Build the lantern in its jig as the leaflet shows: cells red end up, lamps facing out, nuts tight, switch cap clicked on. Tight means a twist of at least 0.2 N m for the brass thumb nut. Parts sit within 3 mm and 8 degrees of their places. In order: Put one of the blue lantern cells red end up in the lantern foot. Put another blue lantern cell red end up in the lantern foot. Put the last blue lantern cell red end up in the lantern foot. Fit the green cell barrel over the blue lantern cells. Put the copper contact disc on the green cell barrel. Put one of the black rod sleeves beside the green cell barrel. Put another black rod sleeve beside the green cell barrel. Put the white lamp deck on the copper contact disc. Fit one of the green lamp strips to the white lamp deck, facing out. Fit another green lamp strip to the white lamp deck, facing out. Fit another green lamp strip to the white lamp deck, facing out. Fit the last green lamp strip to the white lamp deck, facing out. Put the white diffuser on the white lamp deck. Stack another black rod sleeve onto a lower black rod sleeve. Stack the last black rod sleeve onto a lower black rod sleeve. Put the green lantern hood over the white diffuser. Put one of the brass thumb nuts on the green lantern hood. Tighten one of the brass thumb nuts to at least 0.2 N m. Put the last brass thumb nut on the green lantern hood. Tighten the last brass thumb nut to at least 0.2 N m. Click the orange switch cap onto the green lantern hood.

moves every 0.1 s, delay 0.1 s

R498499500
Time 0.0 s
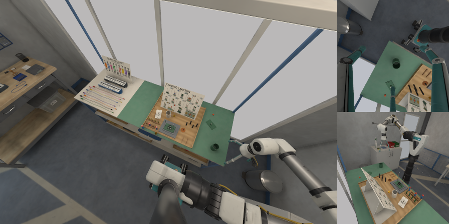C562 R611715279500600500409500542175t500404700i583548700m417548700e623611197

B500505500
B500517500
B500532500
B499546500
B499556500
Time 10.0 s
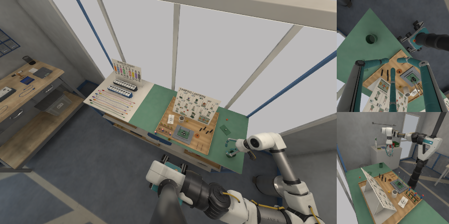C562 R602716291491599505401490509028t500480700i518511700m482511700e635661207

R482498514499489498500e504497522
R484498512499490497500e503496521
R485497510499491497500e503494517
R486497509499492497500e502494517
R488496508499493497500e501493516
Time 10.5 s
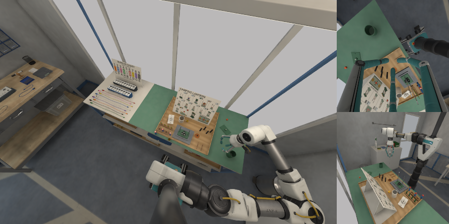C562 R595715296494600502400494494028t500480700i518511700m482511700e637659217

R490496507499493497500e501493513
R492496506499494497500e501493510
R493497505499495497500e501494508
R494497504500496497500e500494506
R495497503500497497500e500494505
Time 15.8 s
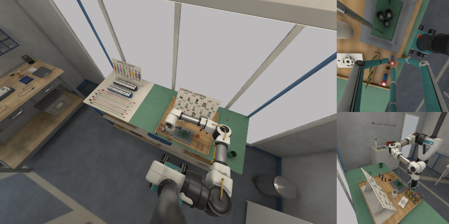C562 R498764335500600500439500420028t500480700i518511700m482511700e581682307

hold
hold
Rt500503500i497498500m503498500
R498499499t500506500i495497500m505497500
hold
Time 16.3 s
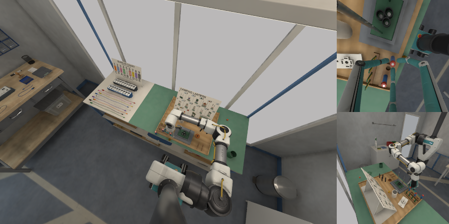C562 R498765335500600500439500420023t500483700i515509700m485509700e581682307

Rt500506500i495497500m505497500
Rt500506500i495497500m505497500
Rt500501500i499499500m505497500
Rt500504498i495497498m505497498
Rt500508496i489493495m510494495
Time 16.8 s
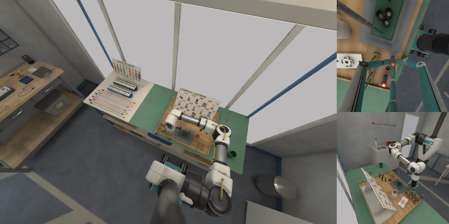C562 R498765335500600500439500420015t500486700i513507700m489507701e581682307

Rt500511496i486492494m512493494
Rt500508498i489494496m510494496
R499498500t500508498
R499492500
R499484500i489493496e503489502
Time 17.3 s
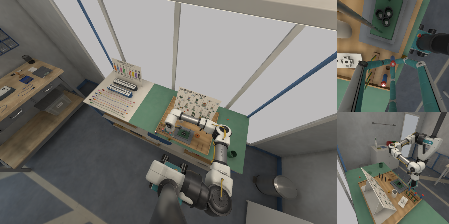C562 R498765335500600500439500420013t500488699i512507700m489507700e581682307

R500473499
R501462499500499500500t500509497i489492495m511494496
R505451500
R510443500i488492495
R515438500499499500500m511493495
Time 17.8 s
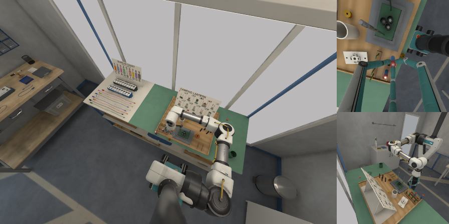C562 R500749336500600500440500420013t500488699i512507700m489507700e584673308

R519437500t500510497m512493495
R522437500i487492495
R525438500500499500500t500511496m513493495
R528440500i486491494
R532444500500499499500
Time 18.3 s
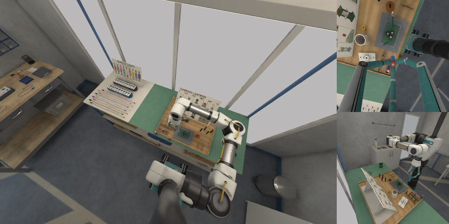C562 R510723336499600500441500419013t500488699i512507700m489507699e593660305

R539455500m513492494
R544471501499499499500
R539503501499499500500
R529532501500498500500
R516554500
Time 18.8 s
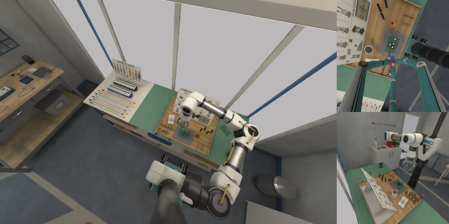C562 R525716336499600500442499418013t500488699i512507700m489507699e604656297

R507561499
R502559499
R499554499
R499548500
R498543499
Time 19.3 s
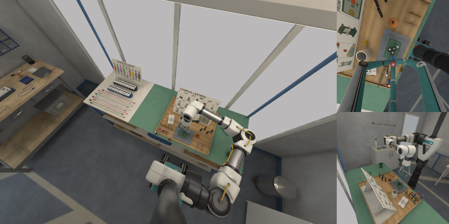C562 R528740336500600500443499418013t500488699i512507700m489507699e605669294

R498536499
R498528499
R499520499
R499514499
R499508500
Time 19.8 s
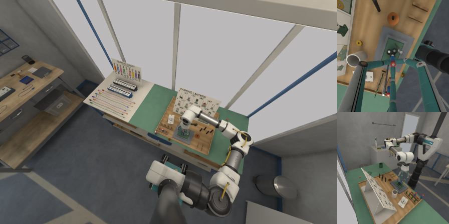C562 R528752336500600500443500418013t500488699i512507700m489507699e605675293

hold
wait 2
R499500499
R499501498
R499503498
R499503499
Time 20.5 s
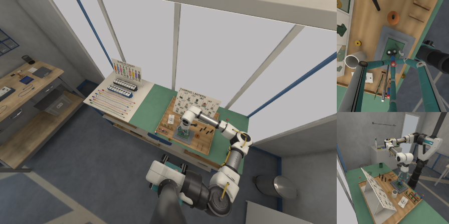C562 R528754336500600500443500418013t500488699i512507700m489507699e605676293

R499503499
R499503500
R499503499
R499504500
R498504500
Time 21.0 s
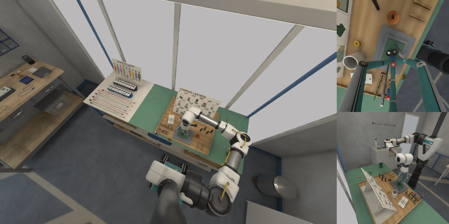C562 R528755336500600500443500418013t500488699i512507700m489507699e605677293

R498505500
R498505500
R498505500
hold
R498501500
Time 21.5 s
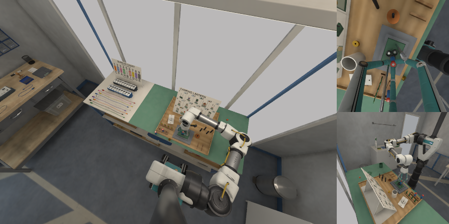C562 R528758336500600500443500418013t500488699i512507700m489507699e604678293

hold
hold
Rt500505498i492495497m507496498
Rt500500501i500500501m500500501
Rt500499500i501501500m499501500
Rt500499500i502501500m499501500
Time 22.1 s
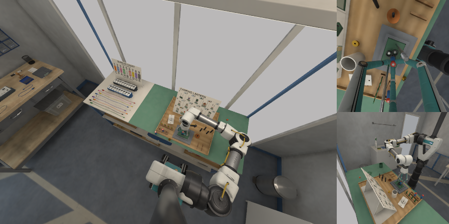C562 R528758337500600500443500418015t500487700i513508700m488507700e604678293

R499500499t500498499m498501499
Rt500498500i502501500
Rt500498500
hold
R499495500t500499500
R499488500m499500500
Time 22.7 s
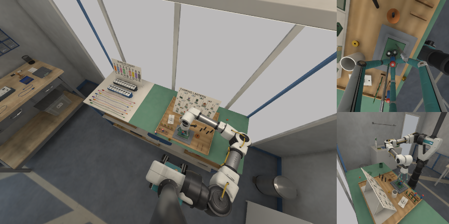C562 R528758336500600500443500418021t500484699i515509700m486508699e604678293

R499476500t500499500
R498464499
R496452500t500496500i502501499m497502500
R494442501t500497500e499468508
R487437502
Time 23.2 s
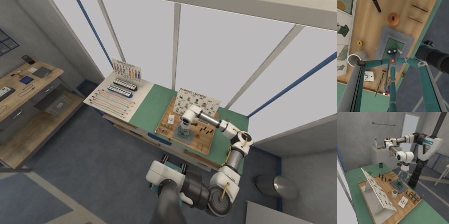C562 R527746337500600500443500418025t500481699i516510699m484509699e605671294

R478435503
R466446505
R452463508499501499500
R442487510
R437508511
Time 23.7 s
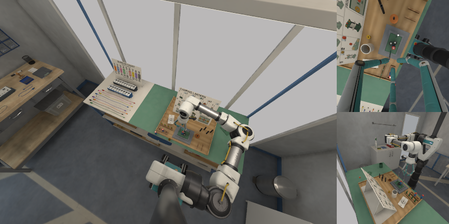C562 R515724339500600500443500418027t500480699i517510699m483510699e593660305

R439525510
R443536509
R448544508501501501500
R452549508
R457550507
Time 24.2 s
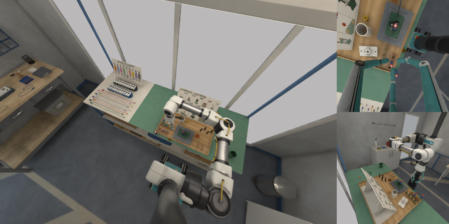C562 R493736343501600499442499419028t500480699i517510699m483510699e573668313

R463548505
R472543503
R481535502
R489525501
R495518500
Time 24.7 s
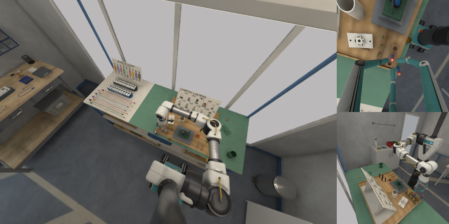C562 R480755345500600499442499419028t500480699i517510699m483510699e563677314

R497511500
hold
hold
hold
hold
